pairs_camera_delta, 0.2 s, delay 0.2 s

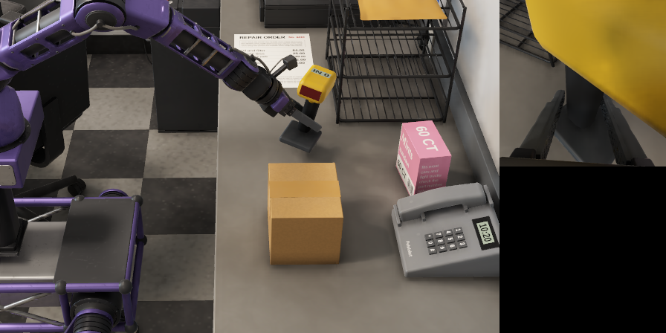R 141 -109 1933, 67 39 63, 35 58 -73, 49. Camera 1220, 0 -78 -63

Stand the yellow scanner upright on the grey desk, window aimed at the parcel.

position x=-18 y=+24 z=-7 rotation rx=+3.7 ry=-6.9 rz=-14.5 grip=-10
